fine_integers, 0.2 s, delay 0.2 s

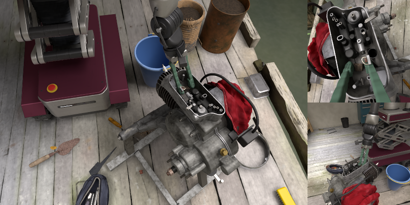R 484 457 498, 34 27 -90, 31 -93 -17, 28. Camera 888 230 1204, -45 12 -88, 20 98 4
48365,45671,49771,-28269,-4114,-5695,2754

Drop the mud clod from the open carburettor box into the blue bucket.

48670,46202,48903,-28252,-4117,-5661,2856
